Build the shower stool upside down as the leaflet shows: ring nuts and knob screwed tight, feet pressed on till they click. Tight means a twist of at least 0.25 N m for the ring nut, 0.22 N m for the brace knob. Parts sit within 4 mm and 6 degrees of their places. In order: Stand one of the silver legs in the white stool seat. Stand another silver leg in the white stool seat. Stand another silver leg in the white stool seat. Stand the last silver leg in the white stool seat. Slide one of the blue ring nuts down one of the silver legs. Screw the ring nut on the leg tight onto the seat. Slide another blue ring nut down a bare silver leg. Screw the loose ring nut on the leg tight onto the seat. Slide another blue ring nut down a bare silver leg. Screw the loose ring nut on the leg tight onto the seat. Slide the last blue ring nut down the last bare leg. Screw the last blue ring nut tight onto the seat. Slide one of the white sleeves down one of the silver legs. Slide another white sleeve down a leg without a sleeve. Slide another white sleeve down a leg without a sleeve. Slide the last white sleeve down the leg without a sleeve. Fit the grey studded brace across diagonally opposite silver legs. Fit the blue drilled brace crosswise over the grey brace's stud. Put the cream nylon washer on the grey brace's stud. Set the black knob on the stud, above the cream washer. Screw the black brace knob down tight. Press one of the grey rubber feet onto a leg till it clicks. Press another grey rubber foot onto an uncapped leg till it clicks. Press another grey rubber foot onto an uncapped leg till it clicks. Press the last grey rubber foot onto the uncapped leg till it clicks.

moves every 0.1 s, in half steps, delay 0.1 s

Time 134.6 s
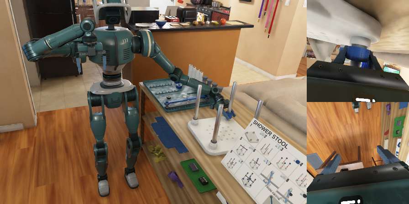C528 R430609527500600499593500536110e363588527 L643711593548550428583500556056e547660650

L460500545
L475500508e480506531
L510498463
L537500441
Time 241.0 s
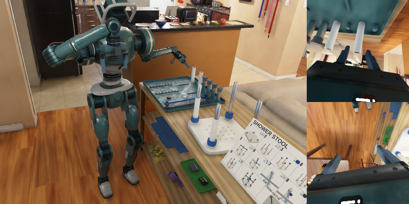C528 R457609530500600499581500559110e393588513 L588686769570571508489500599049e490649718

L501498502e526536471
Le536540466
Le538536465
L502498499e543532465
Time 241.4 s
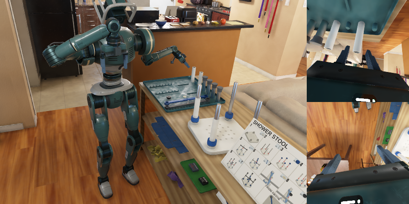C528 R457609530500600499581500559110e393588513 L588686769570571508489500599049e497657712

Le543528465
hold
hold
L499500503
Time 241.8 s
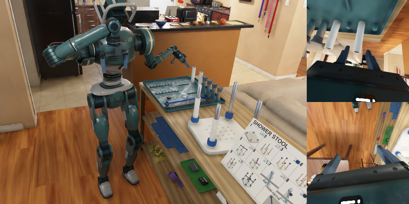C528 R457609530500600499581500559110e393588513 L588686769570571508489500599049e502660708

hold
L500500500
L504502500
L524524503
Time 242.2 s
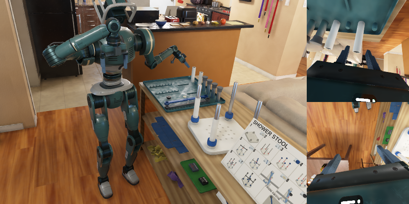C528 R457609530500600499581500559110e393588513 L588686769570571508489500599049e502660708

L548546507501500497500
L561560509
L559556510
L544544507
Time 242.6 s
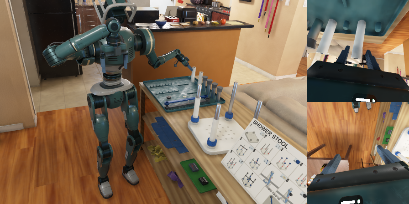C528 R457609530500600499581500559110e393588513 L597696771571570508489500599049e509658708

L527526504
L513514503
hold
hold
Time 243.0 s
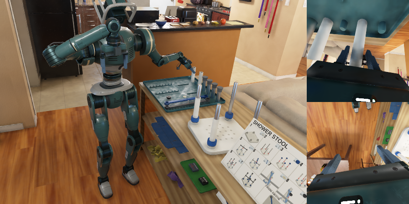C528 R457609530500600499581500559110e393588513 L603701771571570508489500599049e517654709

L500500500500498500460
L500500500500498500460
L500500500500500500460
L500500500500500500461
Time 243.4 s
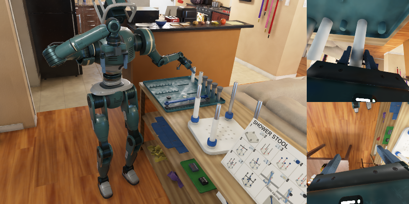C528 R457609530500600499581500559110e393588513 L603701771571570508488500599032e517654709

hold
hold
L499494498
L500458500e496502500
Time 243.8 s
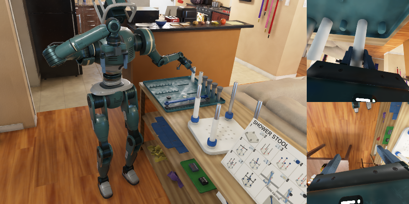C528 R457609530500600499581500559110e393588513 L603701771571570509488500599031e517654709

L499414498
L497392481500502500500
L490398458
L484422429500504500500
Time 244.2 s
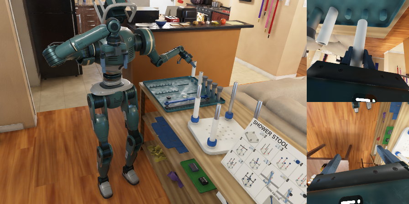C528 R457609530500600499581500559110e393588513 L602682768571570509488500599031e512656709

L481442406500506500500
L479454394498508501500
L478456390497508499500e470536464
L478456392497508499500e477532464
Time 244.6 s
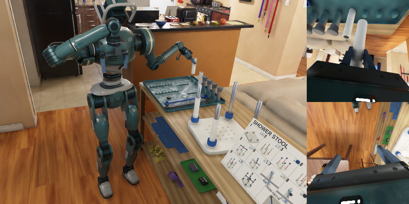C528 R457609530500600499581500559110e393588513 L597670748571570506492499600031e505663703

L478458392
L485458391500506500500
L491458390500508500500
L501458387498508501500
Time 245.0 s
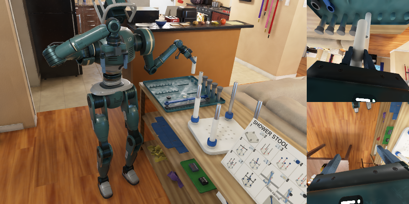C528 R457609530500600499581500559110e393588513 L594661726571570503496499600031e502668697

L509458390498508501500
L519460392500508500500
L528460392500506500500
L536464394500506500500
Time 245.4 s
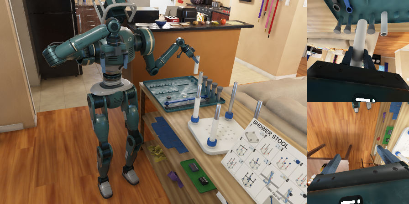C528 R457609530500600499581500559110e393588513 L597652703571570500500499600031e507668695

L541464396500506500500
L546466396498508501500
L547466399
L547468399499506498500
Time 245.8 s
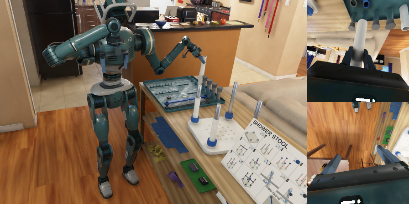C528 R457609530500600499581500559110e393588513 L606645682571571497505500600031e521665693

L546466398499506498500
L546466400500506500500
L547464399500506500500
L547466399500506500500
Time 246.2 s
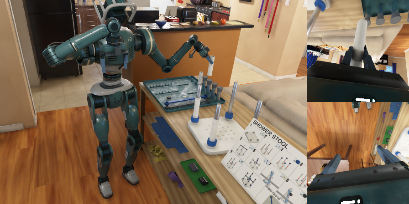C528 R457609530500600499581500559110e393588513 L615639663571571495508500600031e533659691

L547468399500508500500
L547468399499508498500
L547468399499508498500
L548466397
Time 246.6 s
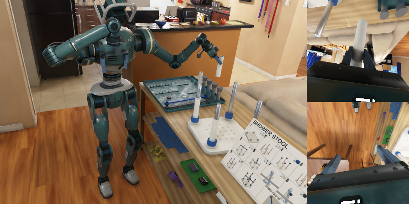C528 R457609530500600499581500559110e393588513 L625632642571570492512499599031e548648685

L549466398498506501500
L549466398497508499500
L549466398497508499500
L547466395499508498500
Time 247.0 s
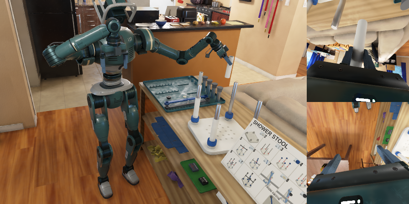C528 R457609530500600499581500559110e393588513 L635625622570571489516499599031e560636674

L546466400499506498500
L530476431499506498500
L511488469
hold
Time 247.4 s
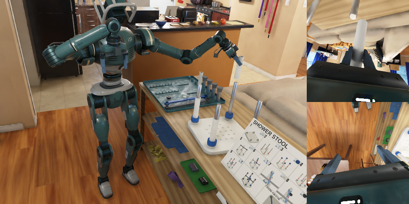C528 R457609529500600499581500559110e393588513 L643619605570570487519499598031e565629656

hold
hold
hold
L500500496
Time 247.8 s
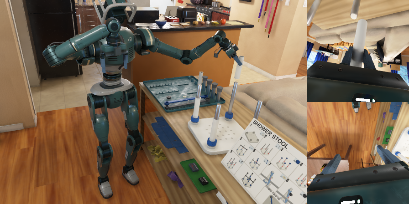C528 R457609530500600499581500559110e393588513 L643619605570570486520500598031e565629656

hold
hold
hold
L494504485
L489506470
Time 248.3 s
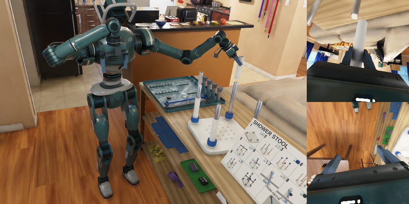C528 R457609530500600499581500559110e393588513 L643619605570570486520500598031e565629655

L487508462
L489508465
L494510479498500501500
L496512493
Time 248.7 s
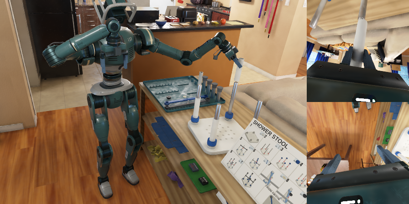C528 R457609529500600499581500559110e393588513 L641621598570570486520500598031e565629651

L500520500
L500522500
L500516500
hold
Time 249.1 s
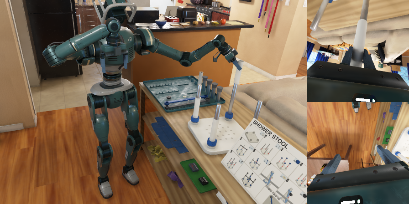C528 R457609530500600499581500559110e393588513 L640625597570570486520500598031e564631652

hold
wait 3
L498500501
hold
hold
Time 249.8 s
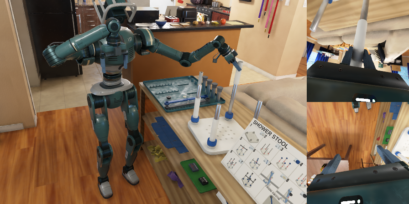C528 R457609530500600499581500559110e393588513 L640625597570570486520500598031e564632652

L500498500
hold
L500506500
L500542500
L500580500
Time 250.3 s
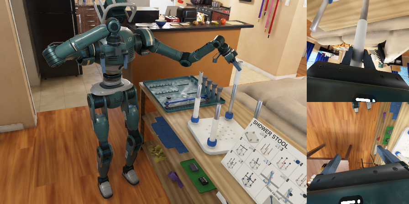C528 R457609530500600499581500559110e393588513 L640626597570570486520500598031e564632652

L500600500
L500602500
L498600501
L498602501
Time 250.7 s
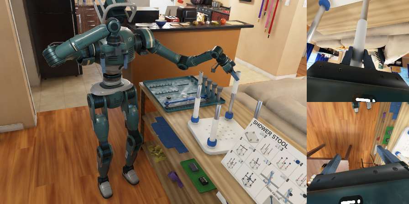C528 R457609530500600499581500559110e393588513 L640644597570570486520500598031e560641657

L498602501
L498602501
L497602499
L498598501
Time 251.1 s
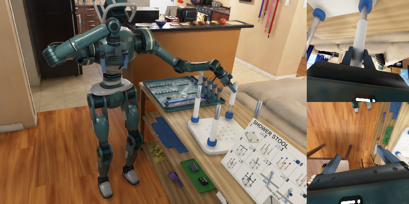C528 R457609530500600499581500559110e393588513 L640668597570570486519500598031e554650660

L497574499
L498542501500500500518
L497518499
hold
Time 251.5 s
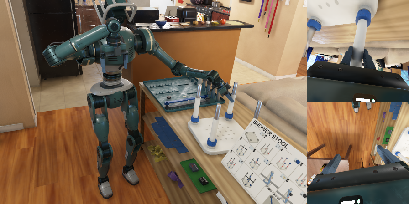C528 R457609530500600499581500559110e393588513 L640681597570570486520500598036e551653660

hold
hold
hold
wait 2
L503498501
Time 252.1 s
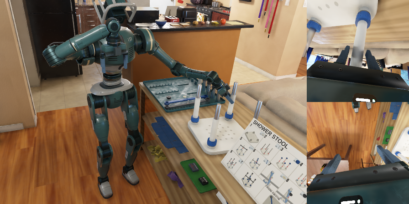C528 R457609530500600499581500559110e393588513 L640681597570570486520500598049e551654660

hold
L501500502
hold
hold
L468466507
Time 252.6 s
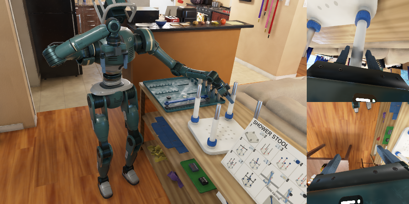C528 R457609530500600499581500559110e393588513 L640681597570570486520500598049e551653660

L438436520e498496553
L432428548
L447442577501498502500
L464458597
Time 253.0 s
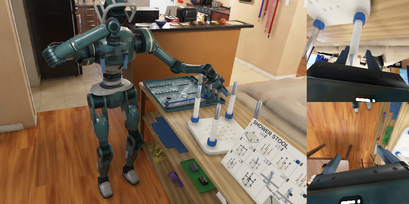C528 R457609530500600499581500559110e393588513 L629670604570570486519500598049e550653669

L473464606501498502500
L477464608
L477464608500496500500
L478464610
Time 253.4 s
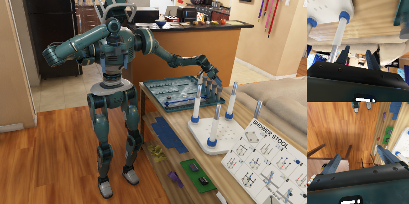C528 R457609530500600499581500559110e393588513 L623661629570570487518500598049e543648693

L476466611
L477466613501496502500
L477470613
L478476615
